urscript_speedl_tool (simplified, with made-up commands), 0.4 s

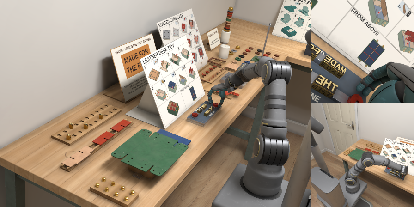R 375 852 1720, 0 100 0, -73 0 68, 35, tips 12 16 104, 18 62 106, 4 65 105. Base. Camera 887, 6 46 89, 99 -12 0

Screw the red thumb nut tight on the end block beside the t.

speedl(in_tool([0.000, 0.000, 0.000, 0.00, 0.00, 0.00]), a=5)
rq_move(154)
set_thumb([-0.001, 0.003, 0.000])
set_index([0.000, 0.000, 0.000])
set_middle([-0.002, -0.003, 0.001])
set_base([0.000, 0.000, 0.000])
